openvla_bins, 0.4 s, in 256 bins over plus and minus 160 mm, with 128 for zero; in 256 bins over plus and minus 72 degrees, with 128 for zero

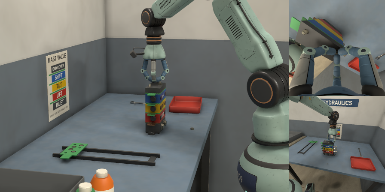R 41 -56 1731, 2 98 19, 10 -19 98, 7, tips 0 -12 133, 10 6 133, -9 6 133. Base. Camera 505, 0 -98 -22

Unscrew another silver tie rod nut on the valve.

128 128 128 125 44 113 0 128 130 126 126 127 126 130 126 126 128 128 128
